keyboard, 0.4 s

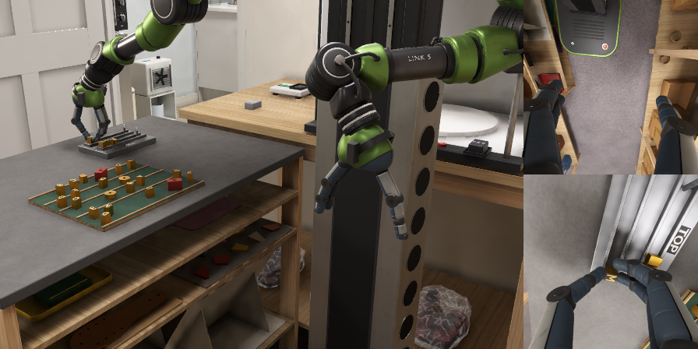R -484 484 1578, -1 100 2, 98 2 -22, 11, tips 0 -15 145, 12 12 145, -12 15 146. L 161 394 846, 0 100 0, 73 0 -68, 126, tips 0 75 145, 12 -74 147, -12 -74 147. Base. Camera 533, 0 36 93, 100 0 0

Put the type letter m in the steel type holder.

R> a2 f2 s1 k2 l2 x11
